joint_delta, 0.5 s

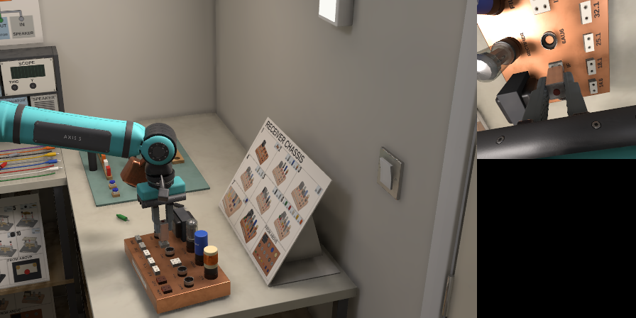R joints 79 -3 105 0 79 -109, 165 -549 99, 0 0 -100, -49 87 0, 21. Base. Camera -1236 -869 948, 90 8 -42, 9 -100 0

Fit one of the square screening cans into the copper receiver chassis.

R500502514500484500479 B500500500
